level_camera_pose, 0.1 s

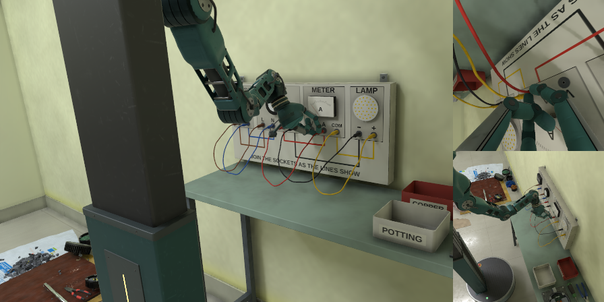R 279 317 1300, 73 64 24, 26 -59 77, 17, tips 0 29 106, 9 5 154, -9 5 154. Base. Camera 1357, -2 26 96, 100 9 0
R570579575573564524526441577017t500500500i500500500m500500500 B500500500

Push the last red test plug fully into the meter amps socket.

R571579576571565527527439575019t500500499i480489487m519489487
